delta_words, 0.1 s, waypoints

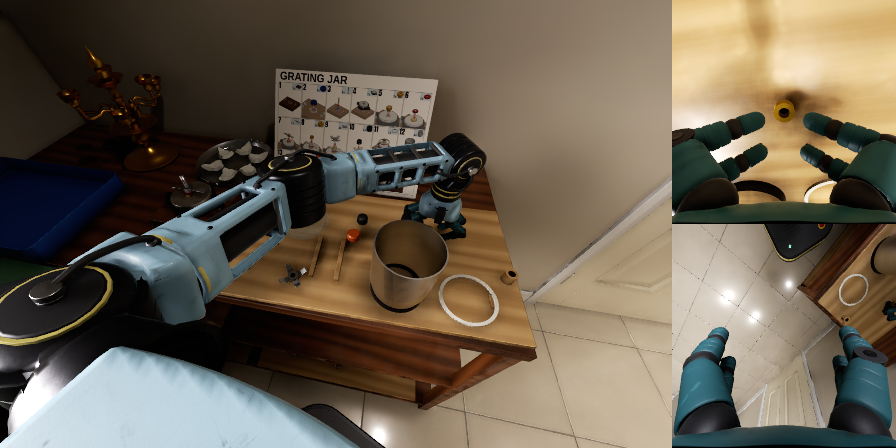R 420 146 22, 0 100 0, -48 0 88, 112, tips 19 -66 131, 19 66 131, -19 66 131, -19 -66 131. L 223 505 407, 0 100 -1, 95 0 -30, 32, tips 19 24 109, 19 -24 109, -19 -24 109, -19 24 109. Base. Head 33 49. Camera 526, 0 75 66, 100 0 0

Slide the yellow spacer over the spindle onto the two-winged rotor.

R right 0 tipaway 0i500500500m500500500r500500500 L left 1 down 15 cw 4 close 1i500500500m500500500r500500500 B500500500
